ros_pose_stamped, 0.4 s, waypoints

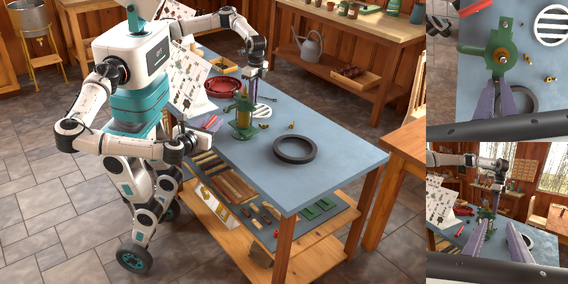R 444 -219 337, 16 98 -14, 99 -16 0, 40. L 502 163 222, 0 0 -100, 38 93 0, 12. Base. Camera 785 -1251 1037, -26 77 -59, 95 31 -1
right_pose: {position: {x: 0.4438, y: -0.2189, z: 0.3374}, orientation: {x: -0.575, y: -0.490, z: -0.500, w: 0.423}}
right_gripper: {position: 0.0399}
left_pose: {position: {x: 0.5021, y: 0.1627, z: 0.2217}, orientation: {x: -0.192, y: -0.981, z: 0.001, w: 0.002}}
left_gripper: {position: 0.0121}
base: {forward: 0.0000, left: 0.0000, turn_left: 0.000}

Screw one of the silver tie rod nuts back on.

right_pose: {position: {x: 0.4434, y: -0.2190, z: 0.3375}, orientation: {x: -0.575, y: -0.489, z: -0.501, w: 0.422}}
left_pose: {position: {x: 0.5021, y: 0.1627, z: 0.2217}, orientation: {x: -0.193, y: -0.981, z: 0.001, w: 0.002}}
left_gripper: {position: 0.0261}
